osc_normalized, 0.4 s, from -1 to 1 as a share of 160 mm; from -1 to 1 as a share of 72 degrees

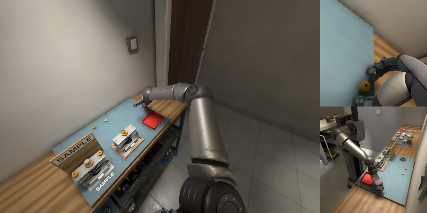R 607 -384 43, -1 0 -100, 92 -39 -1, 42, tips 13 12 104, 20 68 105, 6 64 105, -8 34 55. Base. Camera 112 -60 582, 54 -51 -67, -69 -73 0

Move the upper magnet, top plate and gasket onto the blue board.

[-0.188, 0.313, 0.305, 0.000, -0.002, -0.072, 0.00, 0.000, 0.022, 0.004, -0.001, -0.024, 0.009, 0.000, 0.000, 0.000, 0.000, 0.000, 0.000, 0.000, 0.000, 0.000]
